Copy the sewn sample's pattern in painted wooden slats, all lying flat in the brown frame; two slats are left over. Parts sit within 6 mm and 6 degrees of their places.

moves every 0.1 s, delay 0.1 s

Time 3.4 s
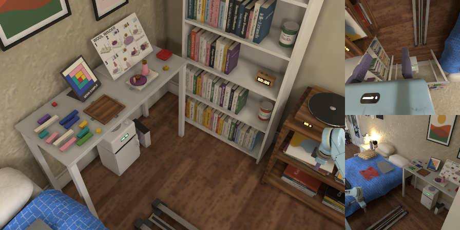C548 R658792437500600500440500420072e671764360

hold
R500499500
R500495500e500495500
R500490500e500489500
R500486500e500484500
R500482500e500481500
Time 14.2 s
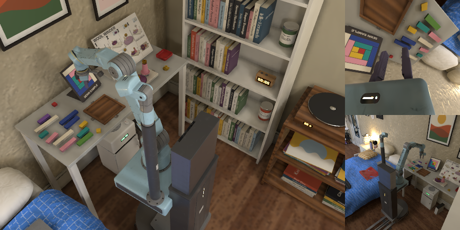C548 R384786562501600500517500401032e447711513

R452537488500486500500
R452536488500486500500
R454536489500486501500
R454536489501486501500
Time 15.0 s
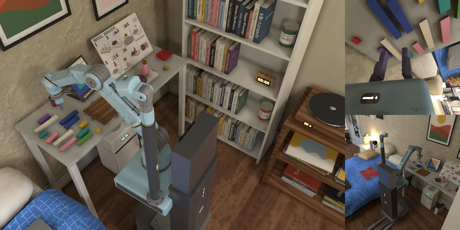C548 R344818552500600500556500417032e416733523

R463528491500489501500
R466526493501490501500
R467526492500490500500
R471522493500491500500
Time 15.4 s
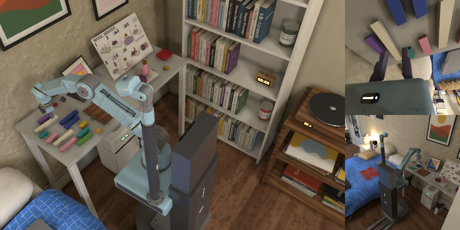C548 R328830548500600500569500427032e402748524

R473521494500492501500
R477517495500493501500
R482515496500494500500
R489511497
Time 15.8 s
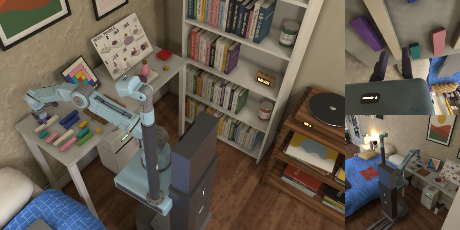C548 R317838545500600500577500436032e393763523

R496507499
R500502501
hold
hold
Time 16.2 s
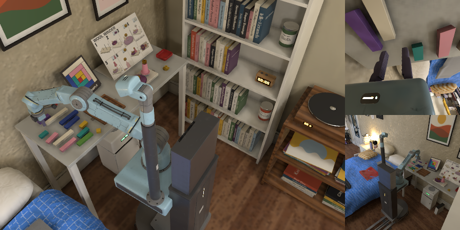C548 R316841545500600500578500437032e391767523

R500500500
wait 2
R510489514
R521479530
R530482543
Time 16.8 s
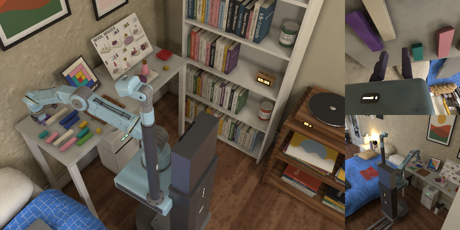C548 R317840546500600500578500437032e392766524

R531497544500499500500
R529509542
R525514536
R514513520
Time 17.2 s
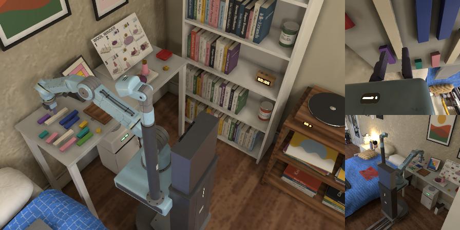C548 R330836565500600500578500438032e401759534

R505509507501500500500
hold
hold
hold
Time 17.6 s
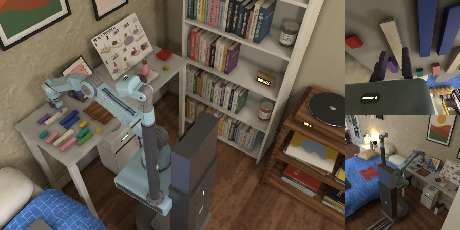C548 R334841570500600500579500438032e402759537

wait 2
R500504500
R500509500
R500512500
R500512500
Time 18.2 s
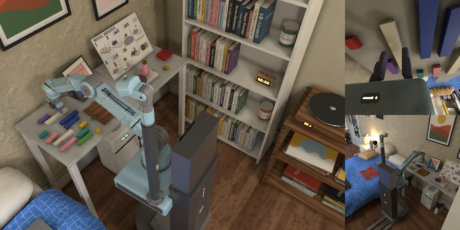C548 R334843570500600501578500438032e402761538

R499509501
R499505501
R499502501
R500501500
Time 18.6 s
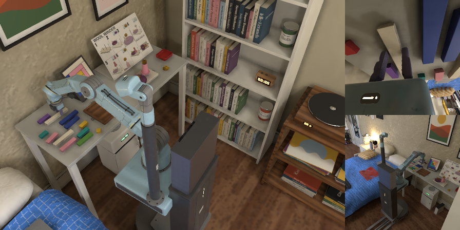C548 R333846570500600501578500438032e401762538

hold
R500500500
R500500500500501500468
hold
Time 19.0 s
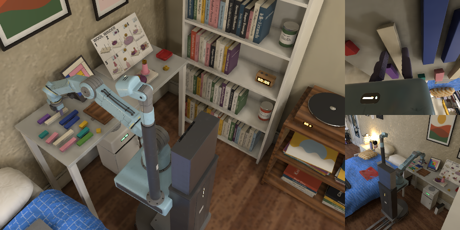C548 R333846570500600501578500438032e401763538

R500500500
hold
hold
hold
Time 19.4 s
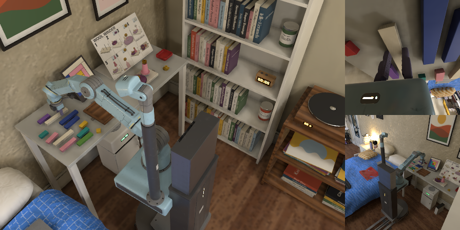C548 R333846570500600501578500437025e401763538

R500499500
R500493500
R502485501
R515476503
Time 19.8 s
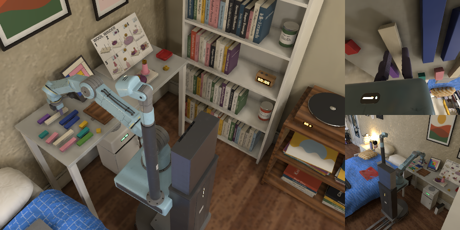C548 R334844570500600501578500437024e401762538

R530472507500499499500
R544478511
R551491513501499499500
R556498517
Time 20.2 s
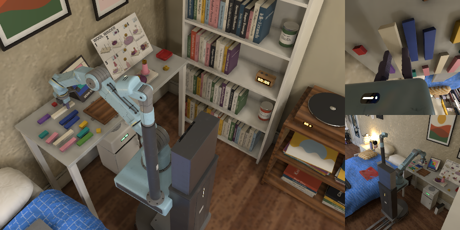C548 R351835575501600501579500438024e414746539

R559498520501500499500
R555499524
R551501526501499499500
R546502527
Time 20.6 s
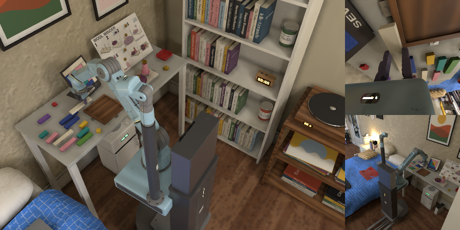C548 R372835583502600503579500439024e425738542

R540502527501499499500
R532504523
R524505518
R513505510
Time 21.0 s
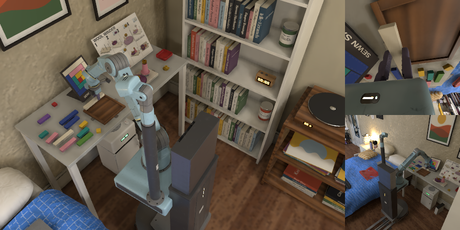C548 R390836594503600504580500440024e436735549

R505505504
R500503500
hold
hold
hold
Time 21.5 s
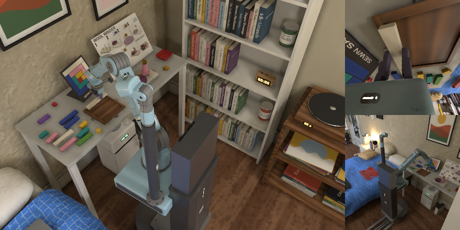C548 R391838595503600504580500440024e436736549

hold
R500506501501500499500
R500511501
R499512500
R500509500
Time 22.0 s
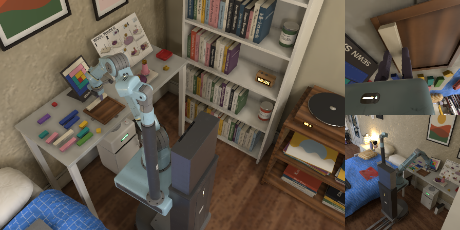C548 R391841596504600504580500440024e435737550

R499506499
R498504497
R498505498498500502500
R499505500496500503500
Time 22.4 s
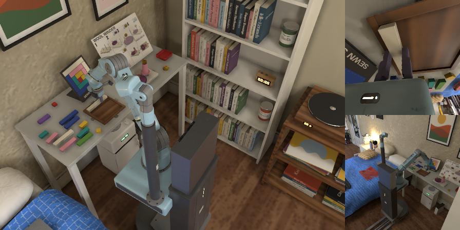C548 R390843595503600504580500440024e434739551

R498504502
R497502502
hold
R499501501
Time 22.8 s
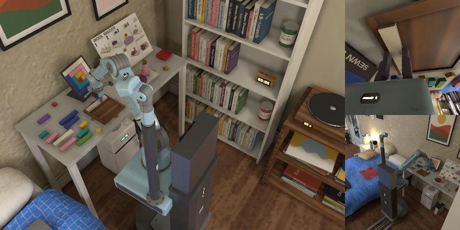C548 R390845595501600501580500440024e435740553

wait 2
R500501501500501500510
R500501501500501500505
hold
R499500501501500500500
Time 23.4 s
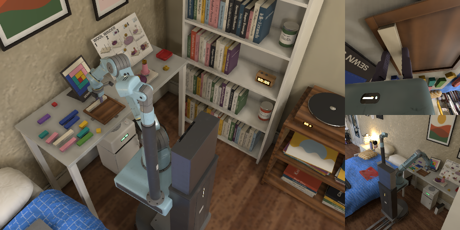C548 R390845595501600500580500440030e435741554

R500500500
hold
R501495499
R501488500
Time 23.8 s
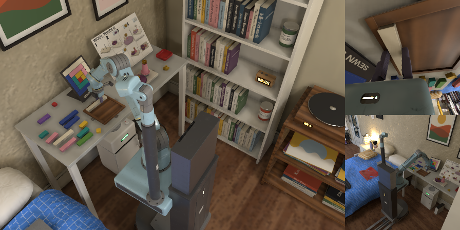C548 R390845595501600501580500440030e435740553

R497482494
R491480484
R485482473
R482490466
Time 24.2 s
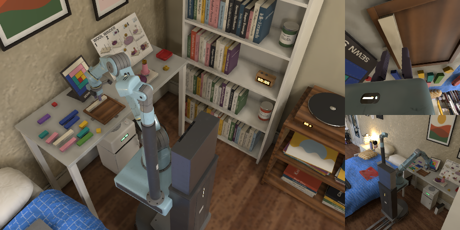C548 R388838592500600501580500440030e436736550

R478496460
R475498455
R473498453
R472499450
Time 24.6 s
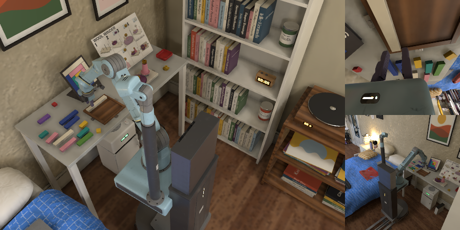C548 R379835575501600501580500440030e431732540

R471500446
R471501447499500500500
R471501448
R472501450e480502473
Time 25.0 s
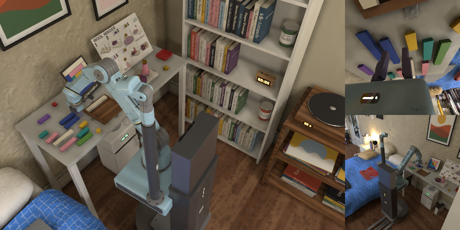C548 R366835553500600501580500440030e423731530

R474502453
R477503459
R480506464
R484511470
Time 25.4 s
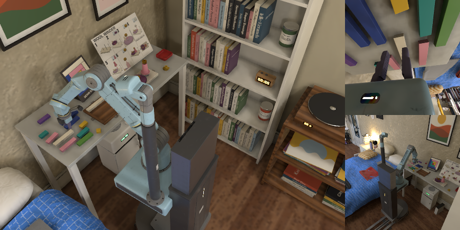C548 R355836533500600500580500440030e415732519

R489512480
R495509491
R499505498
hold
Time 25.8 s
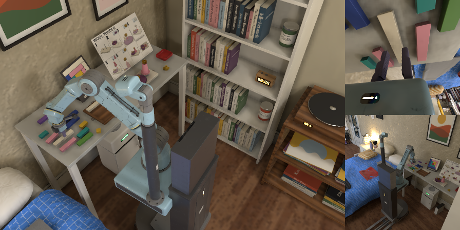C548 R350840524501600500580500440030e410735515

hold
hold
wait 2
R501504500500499500503
R501509499
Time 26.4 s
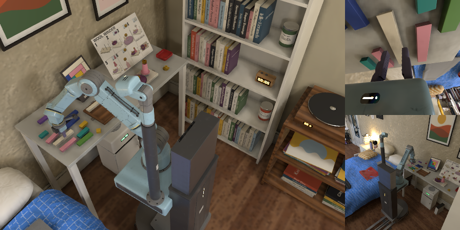C548 R350841524500600500580500440030e410735515

R501511499
R500511500
R499508501
R499506501
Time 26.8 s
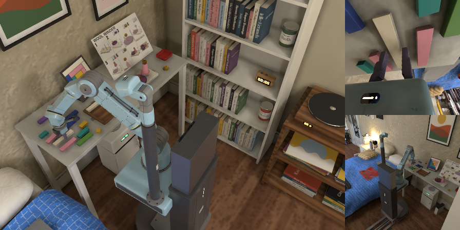C548 R350845524500600500580500440033e408737516

hold
hold
hold
R500500500500500500468
hold
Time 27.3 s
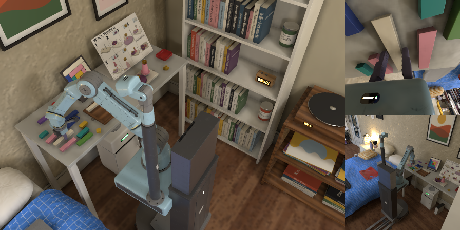C548 R350847524500600500580500440033e407738516

hold
hold
hold
hold
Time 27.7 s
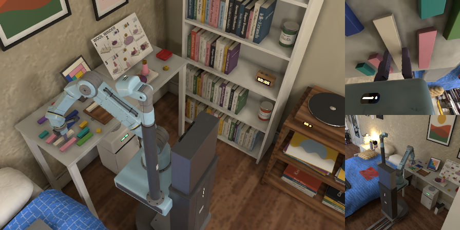C548 R350847524500600500580500440025e407738516

R500496500
R500489500
R504481505500503500500
R512474515500510500500
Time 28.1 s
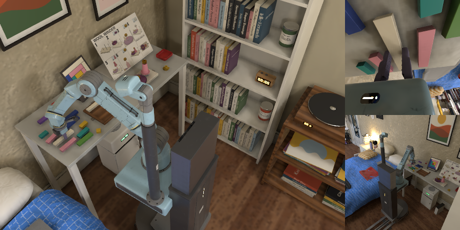C548 R350844524500600500580500440024e408737516

R521476525500516500500
R527486531500521500500
R531496537500525500500
R535498541500528500500
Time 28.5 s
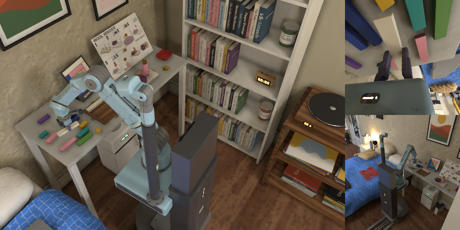C548 R358836533500600501565500424024e417730517

R539498545500531500500
R541499547500533500500
R541500549500533500500
R541500549500532500500
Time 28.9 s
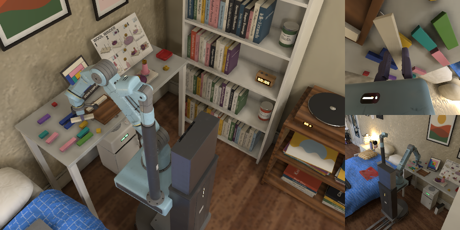C548 R375835552500600500525500403024e425726523

R540501547500532500500
R540502547500532500500
R536502543500529500500
R533502539500526500500
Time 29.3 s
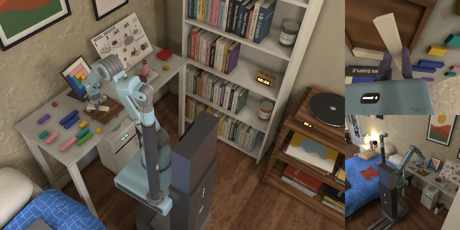C548 R392835573500600500477500403024e431726531

R529504534500523500500
R524507528500519500500
R516508519500513499500e498507509
R507507508e495505503
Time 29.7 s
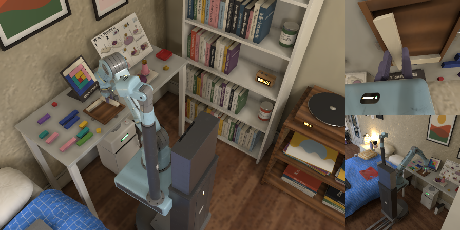C548 R405837588499600500444500417024e434728538

R501504501501501500500
hold
hold
hold
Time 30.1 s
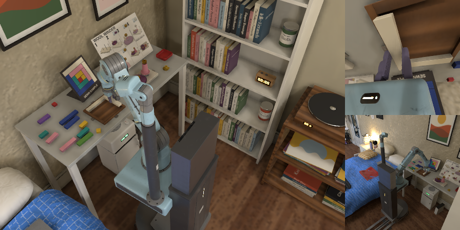C548 R407839590500600501440500420024e433730539

hold
hold
R500506499
R501511498499500500500
R500509500
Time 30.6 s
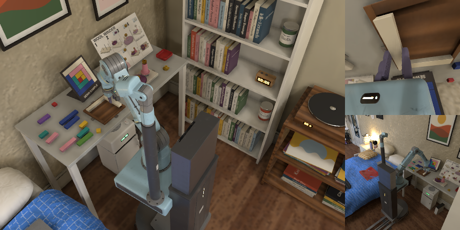C548 R407841590500600500440500420024e433730539

R498504502
R497505501
R499507500
R501506502
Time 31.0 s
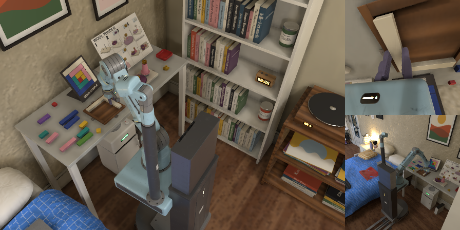C548 R406844590500600500440500420024e432732541

R503503503
hold
hold
hold
R500500500500500500510
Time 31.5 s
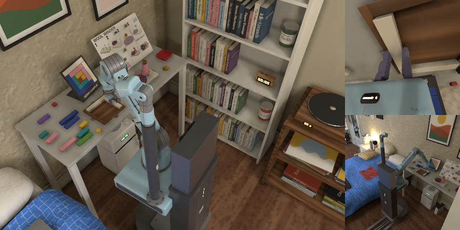C548 R407845591500600500440500420024e432733542

R500500500500500500505
hold
hold
hold
